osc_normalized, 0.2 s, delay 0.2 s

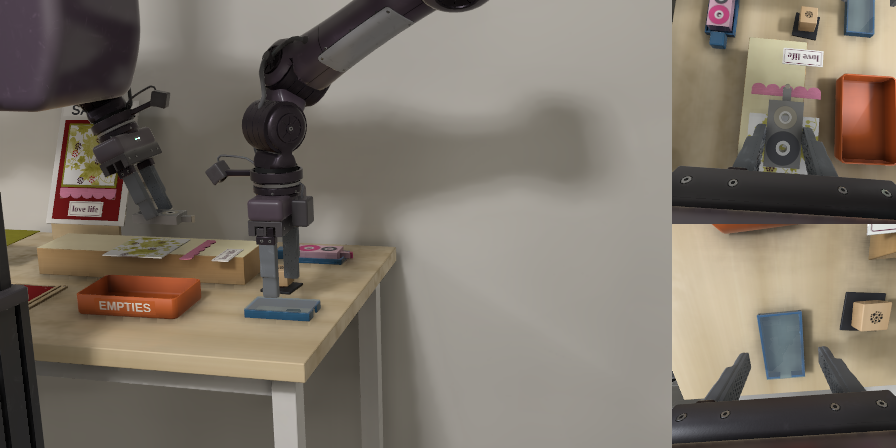R 257 -234 849, 0 0 -100, 99 13 0, 76. L 355 26 910, 6 -42 -91, -99 -13 0, 39. Base. Camera -825 -788 1223, 89 39 -24, 39 -92 -3

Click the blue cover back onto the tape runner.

[-0.005, -0.009, -0.088, 0.000, 0.000, 0.000, -0.39, 0.000, 0.000, 0.000, 0.000, 0.000, 0.000, 0.35, 0.000, 0.000, 0.000]
